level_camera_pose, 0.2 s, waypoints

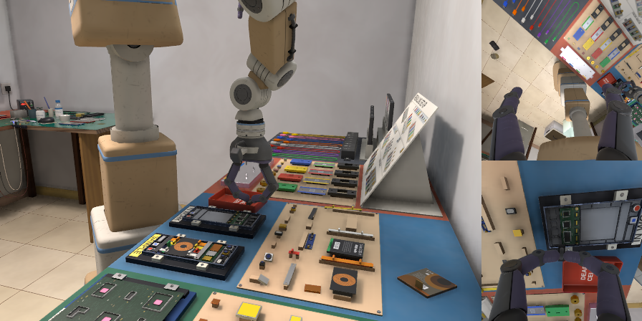R 21 301 780, 0 100 0, -90 0 43, 5, tips 0 -11 130, 0 10 131. L 29 -142 1275, 0 100 0, 42 0 -91, 126, tips 0 75 146, 0 -74 147. Base. Camera 1145, 0 26 97, 100 0 0
R505575445500600500410500543005t500500500i500500500 L507464569500600500542500409126t500500500i500500500 B500500500

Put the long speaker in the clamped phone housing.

R493575448500600500407500538000t500503498i500496497 L507465569500600500542500409126 B500500501
